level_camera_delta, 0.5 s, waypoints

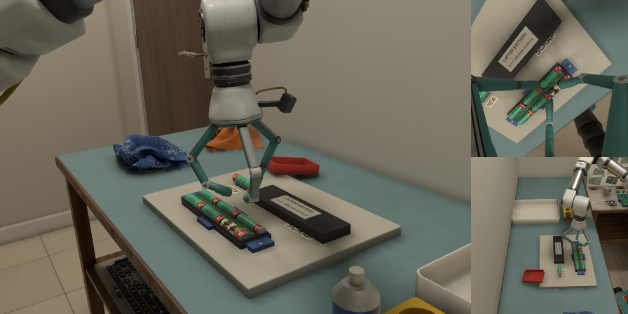R -1 312 683, 4 100 -1, -70 2 -71, 38, tips 0 -25 167, 22 13 168, -22 13 167. Base. Camera 372, -2 31 95, 100 5 0

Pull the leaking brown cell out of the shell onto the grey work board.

R474509487500491498501t500500500i500500500m500500500 B500500500
